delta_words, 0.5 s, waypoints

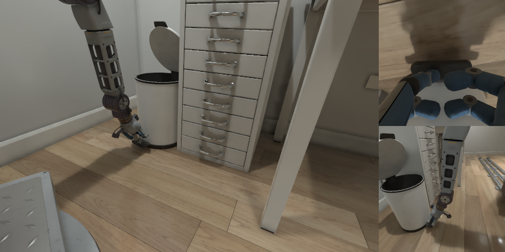R -230 472 805, 19 90 39, -83 -7 55, 5, tips 1 -10 151, 18 11 108, -18 11 109, -18 -11 108. Base. Camera 532, 2 43 90, 100 -5 0

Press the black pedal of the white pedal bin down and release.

R left 20 up 82 near 38 tipaway 0 close 5t499509496i500500500m500500500r500500501 B500500500
